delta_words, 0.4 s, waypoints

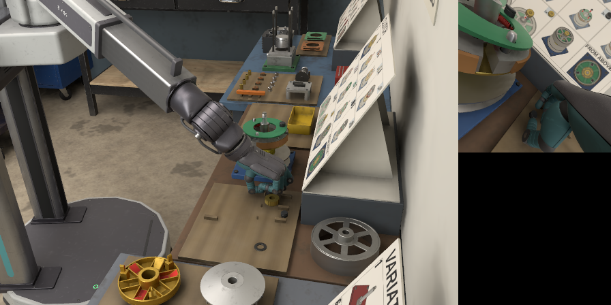R 69 651 934, 5 100 0, 100 -5 -7, 7, tips 18 29 104, 18 67 105, 6 36 87, -8 31 78, -18 32 70. Base. Camera 660, -2 50 87, 100 4 0

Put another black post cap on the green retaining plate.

R down 7 away 1 close 1t500501500i500498499m500500500r500500499l501500500
